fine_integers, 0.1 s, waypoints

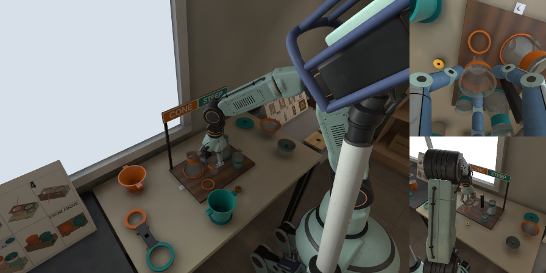R 396 206 140, 0 -1 -100, 96 -28 1, 48, tips 0 -32 146, 28 16 145, -28 16 146. Base. Camera -103 675 841, 59 -49 -64, -64 -77 0
39563,20573,13958,25019,18788,-75,4815,0,-3227,14592,2761,1558,14544,-2787,1622,14582,0,0,0

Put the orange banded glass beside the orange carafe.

39111,24082,10558,25630,18153,7,3409,0,-2290,14322,1681,916,14186,-1574,921,14139,35,20,-4
